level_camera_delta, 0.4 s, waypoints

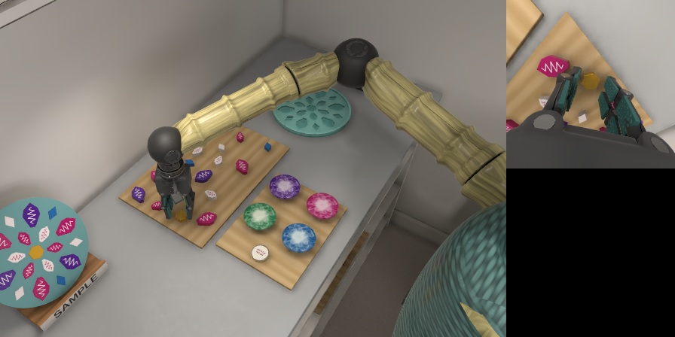R -194 972 749, 1 100 0, -100 1 4, 42. Base. Camera 1823, 0 74 68, 100 0 0

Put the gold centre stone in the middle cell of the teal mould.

R500516500500500500500 B500500500
